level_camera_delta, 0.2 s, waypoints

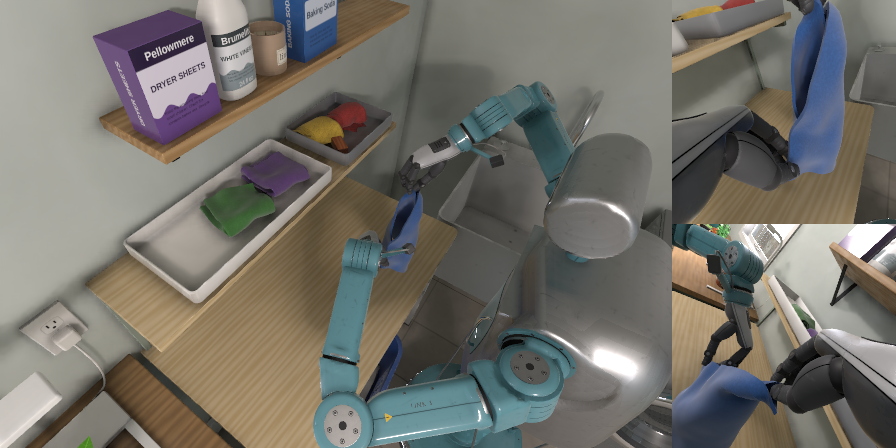R 200 586 638, -23 97 -3, -95 -23 -23, 0, tips 15 44 122, 22 57 125, 4 54 124. L 140 732 531, 47 88 8, 29 -7 -95, 0, tips 16 -40 124, 21 -54 125, 4 -55 124. Base. Camera 1787, 2 75 66, 100 -3 0

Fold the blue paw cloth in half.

R497508499497512500500t502514494i498488495m500498499 L488492487500492506499t502483493i499511495m500505498
